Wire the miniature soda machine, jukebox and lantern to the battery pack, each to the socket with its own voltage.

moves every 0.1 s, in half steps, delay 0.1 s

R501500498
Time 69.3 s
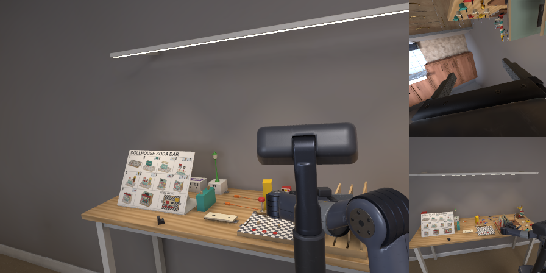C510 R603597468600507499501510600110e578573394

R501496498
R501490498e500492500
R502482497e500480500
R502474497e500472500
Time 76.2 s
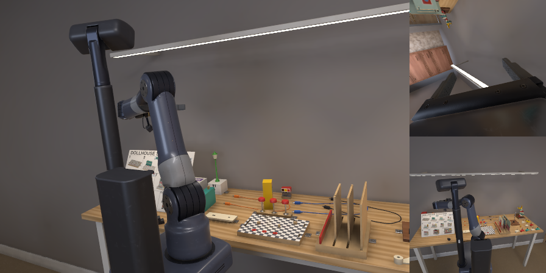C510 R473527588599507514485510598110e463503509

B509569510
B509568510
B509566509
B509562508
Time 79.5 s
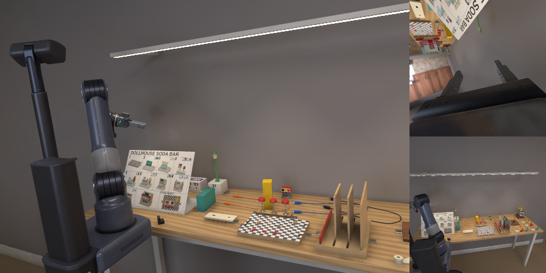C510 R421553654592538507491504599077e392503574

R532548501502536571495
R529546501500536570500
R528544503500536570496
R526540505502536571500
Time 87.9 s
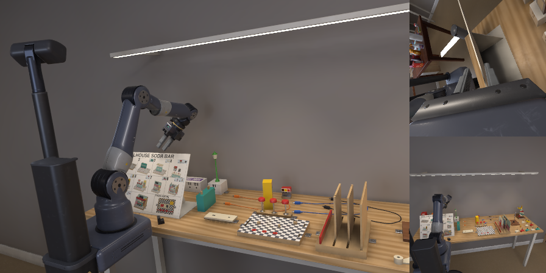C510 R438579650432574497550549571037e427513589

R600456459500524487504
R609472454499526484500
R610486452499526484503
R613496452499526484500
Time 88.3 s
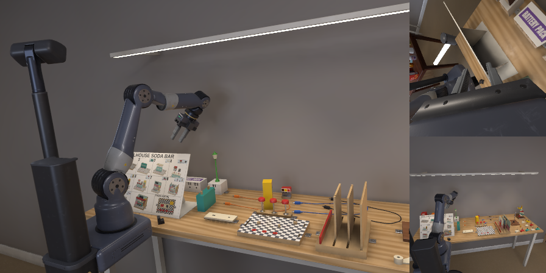C510 R460571641441580509568543560044e431512582

R614504450498526486504
R612512449498526486500
R612516449499526484503
R611520450497526483500
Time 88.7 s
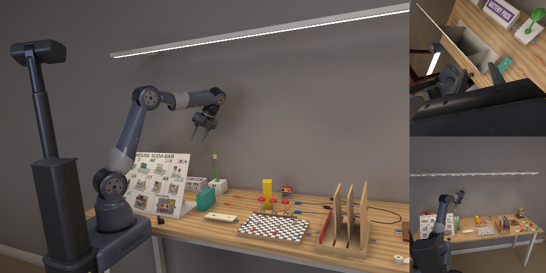C510 R486572631453586519582536544051e440514577

R611524450497528483504
R612530449499528484500
R608534451499526484503
R608538451499526484500
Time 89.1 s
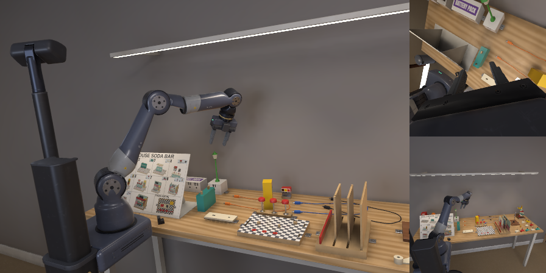C510 R510577620468591526593526526058e450519573

R607542452499526484504
R604548453497526483500
R604554453496528485503
R599560457499528484500
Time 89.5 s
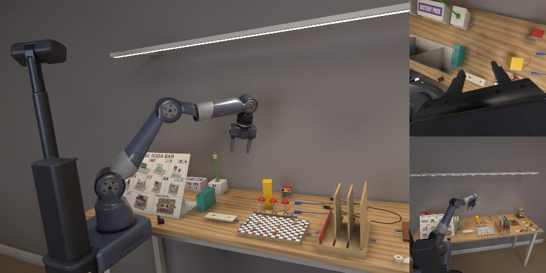C510 R534587609483594530599515506065e461527570

R593570459499526484503
R578578465499526484500
R561580475498524486500
R541566485498518489500
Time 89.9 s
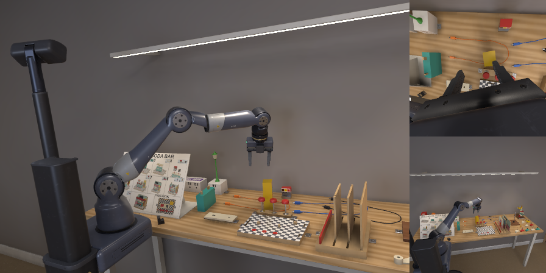C510 R553603601499595531599505486068e471537567

R521546495499510492500
R507524498499506494500
hold
hold
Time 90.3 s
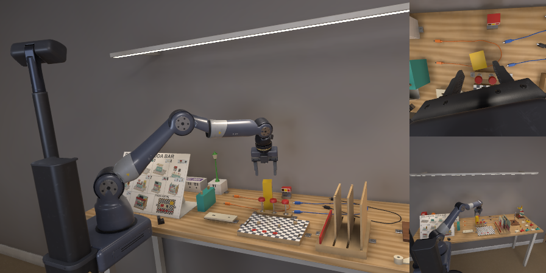C510 R558611599506595530598500479068e473540566

hold
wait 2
R496498502
hold
R496498502
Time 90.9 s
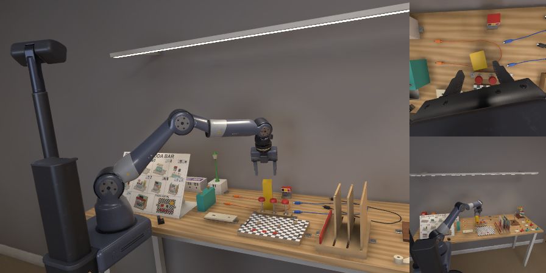C510 R558611600506595530598500479068e473540566

hold
hold
hold
R500510503
R502524507500502500497
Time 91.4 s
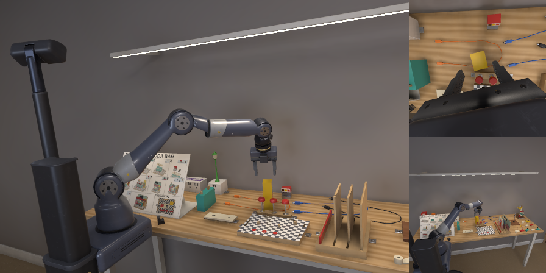C510 R558611600506595530598500479068e473540566

R506542512500504500500
R508554516500506500497
R506554515
R505544514501504498497
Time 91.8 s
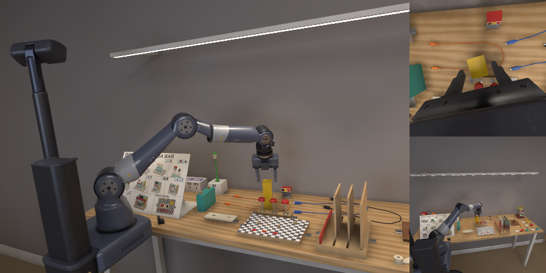C510 R560621603507595530597501476063e475544568

R501532508
R501520506
hold
R497500500
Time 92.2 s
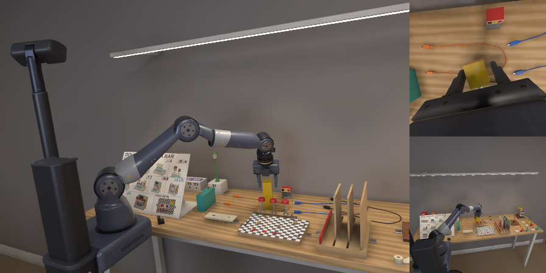C510 R560628605508595530597500475060e477548569

R497496500500500500497
R498498499
R498498499500500500497
hold
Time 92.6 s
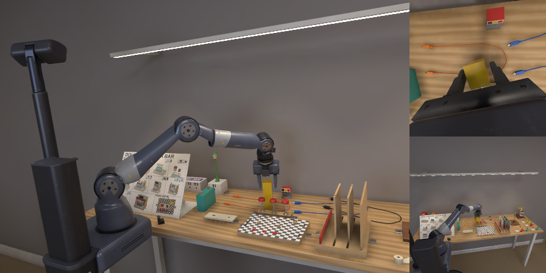C510 R560628605508595530597500475054e477548569

R498498499500500500497
hold
R498498499500500500497
hold
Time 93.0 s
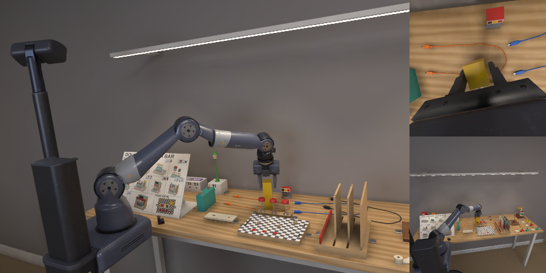C510 R560628605507595530597500475048e477548569

R497498500500500500497
hold
R497498500500500500497
hold
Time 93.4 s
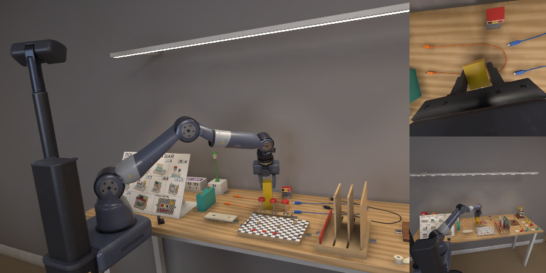C510 R560628605507595530597501474042e477548569

R498498499501500498497
hold
R497498498500500500497
hold
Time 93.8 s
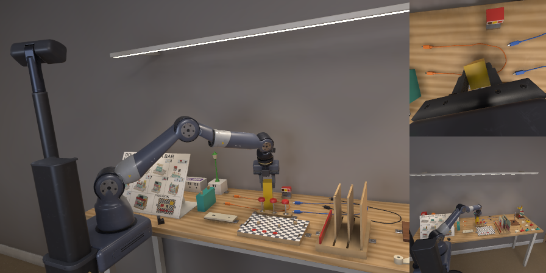C510 R560628605508595530597500475040e477548569

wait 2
R497488500
R494476501
R482458507
R466444512
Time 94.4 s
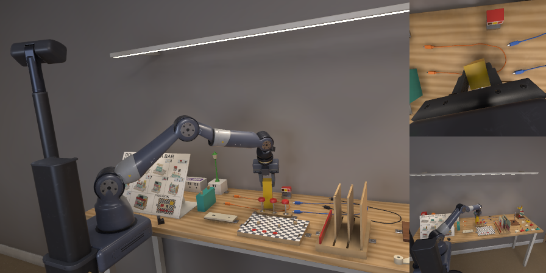C510 R560626605508595530597500474040e476547569

R443442520
R425454521
R411470516
R405482507
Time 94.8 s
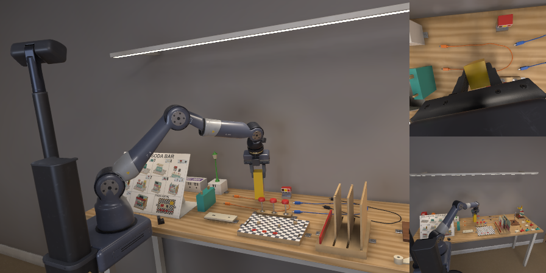C510 R549615609508595530597500474040e467533570

R404490489
R405494470
R414498451
R423498436
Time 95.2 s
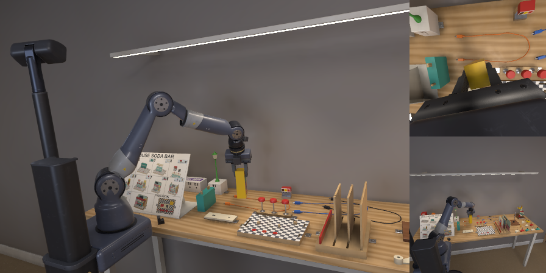C510 R529613607508595530597500474040e452519568

R429498425
R435500420
R441502419
R445504417
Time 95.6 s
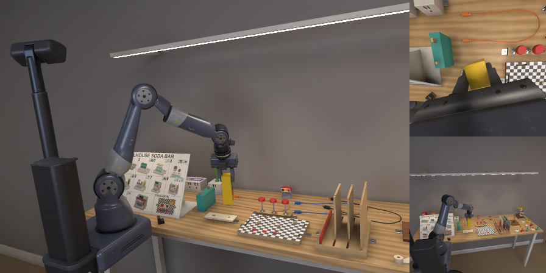C510 R513613591508595530597500474040e440510560

R446512415
R447520416
R455534427
R466546442
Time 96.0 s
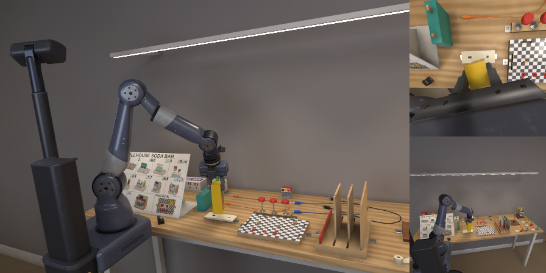C510 R502616573508595530597500474040e432506553

R476550462
R487544480
R496530492
R498514499500500500520
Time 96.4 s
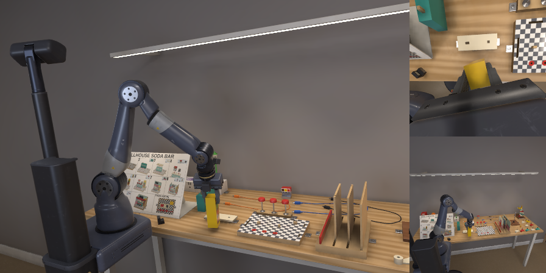C510 R496626564508595530597500475040e435508550

hold
hold
R500500500
hold
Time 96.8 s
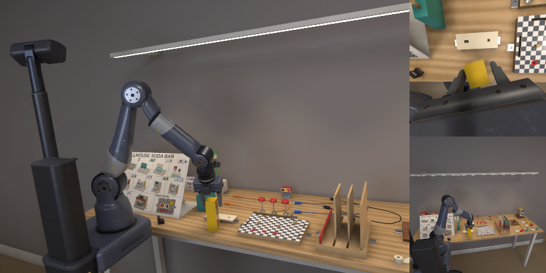C510 R496627564508595530597500475060e437508550

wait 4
R500500500
hold
hold
R500490497
R498476493
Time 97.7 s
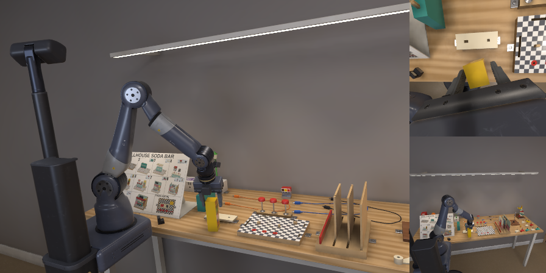C510 R496628564508595530597500475060e437508550

R497456490
R497438490500500500497
R502422504
R509418524500500500496
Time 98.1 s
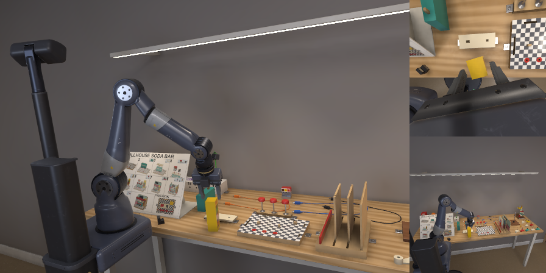C510 R496617562508595530597500474057e430506549

R520432554
R532452578500498500497
R540476594500490500500
R543492599498480499496
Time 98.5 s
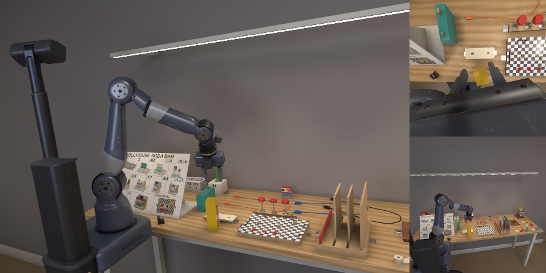C510 R501603575508595530597500476050e424504553

R547504602498468499500
R548510603498458499497
R549516601497452498500
R549520598497450498496
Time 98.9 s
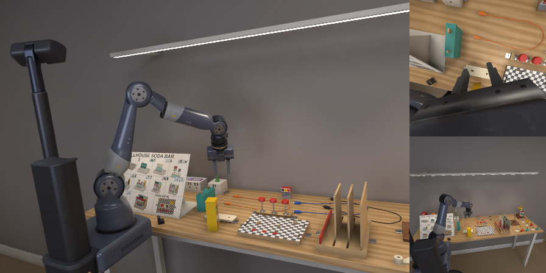C510 R511605597500596529600499502043e436509561

R547528594497450498500
R543540589497450498497
R537552585498448499500
R531566580498446499496
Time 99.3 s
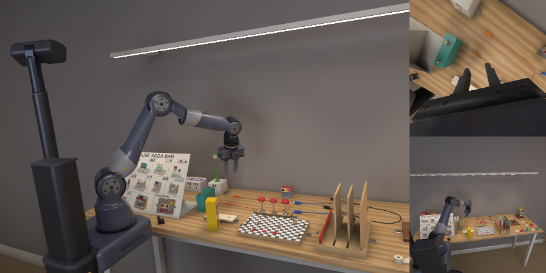C510 R521612618491597524592499539036e452520573

R524576572497448498500
R519580569498448496497
R517576565498450496500
R516564556497456498500
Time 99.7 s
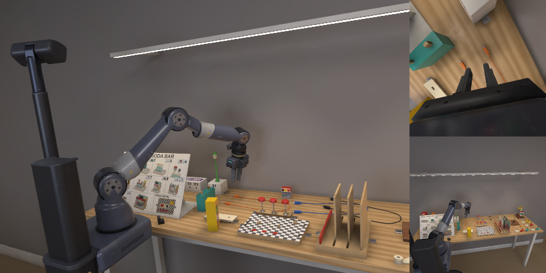C510 R526629634484597516569499572029e465539586

R512544544498468499500
R509524529500478500500
R506506512501490498500
hold
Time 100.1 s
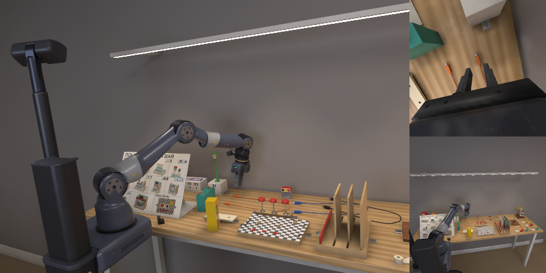C510 R529637643481598511552500586029e470554594

hold
hold
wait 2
R497496498
hold
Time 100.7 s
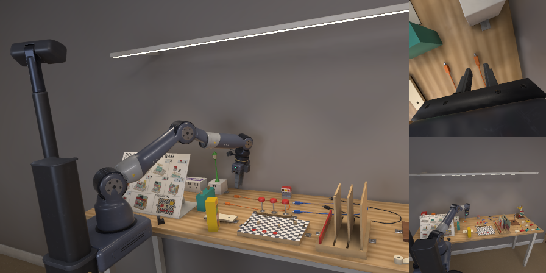C510 R529637643482598511552500586029e471555595

hold
hold
R498510499
R496524499
R492542501
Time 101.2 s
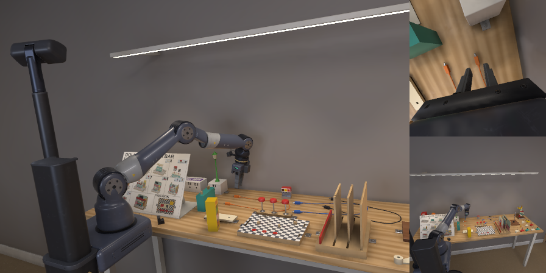C510 R529639643482598511552500586029e471555595

R490550503
R490548503
R492540501
R494526501
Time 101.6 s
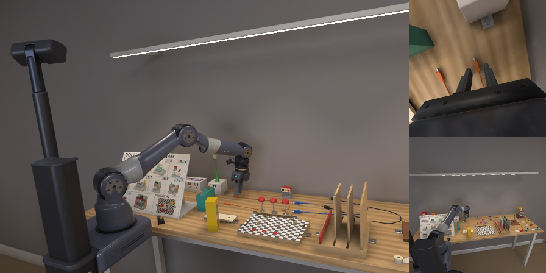C510 R527649644482598511552500586029e472558596

R497512500
hold
R497500498
R497500498498500499471
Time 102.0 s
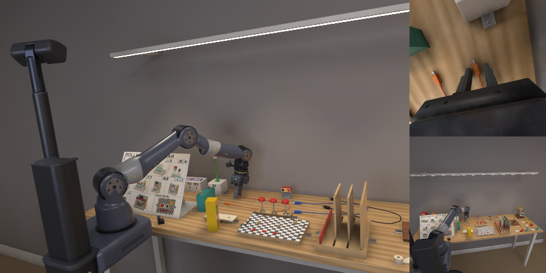C510 R527652644482598511552500586029e472560597

hold
hold
hold
hold
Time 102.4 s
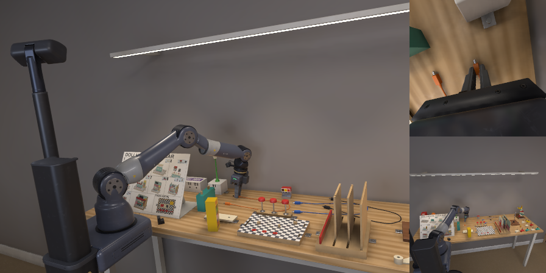C510 R527652644483598510552500586011e472560597

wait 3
R497490498500502500500
R493480500500506500500
R478466503500518500500
R458458509500534500500
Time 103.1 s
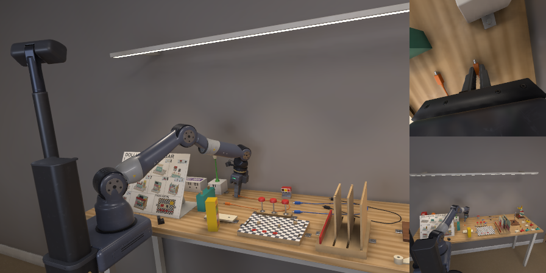C510 R526650644483598511553500585011e471558597

R440462510500546500500
R424472511500554500500
R418482514500558500500
R415490517500558500500
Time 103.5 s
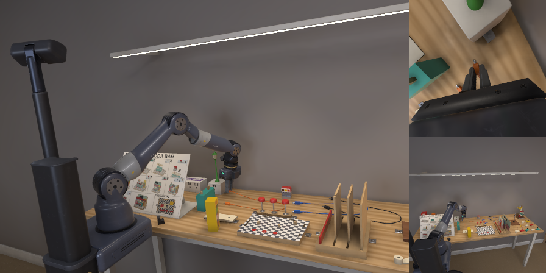C510 R515643646487598516577500563011e462542596

R416496523499558502500
R420498531499556502500
R428502544498556499500
R432504554498558499500
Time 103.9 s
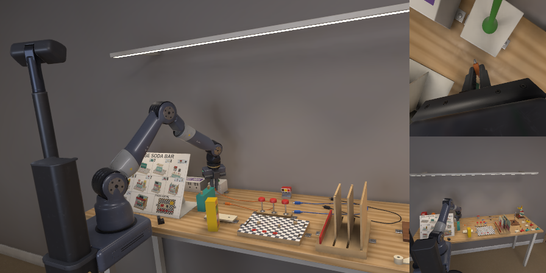C510 R497642651495598520597500525011e451531597

R434506558500560500500
R439504552500558500500
R450494528500556500500
R460486500500552500500
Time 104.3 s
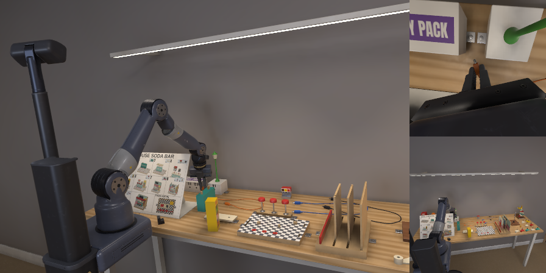C510 R483643663504598520598500482011e441529604

R475482479500540500500
R489484474500526500500
R497490483500512500500
hold
